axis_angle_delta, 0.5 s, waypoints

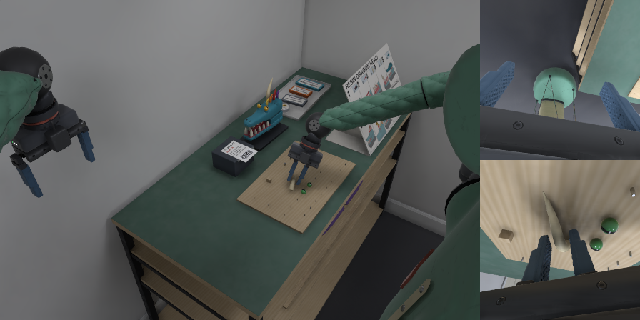R 630 -556 34, 11 51 -86, -93 -26 -27, 24. L 783 115 499, 0 0 -100, 0 -100 0, 110. Base. Camera 153 374 1007, 46 -60 -65, -81 -58 -4

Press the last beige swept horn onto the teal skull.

right position: 0.2 -0.1 -0.1
left position: 0.0 0.0 0.0; rotation: -0.98 0.19 0.00 0.1
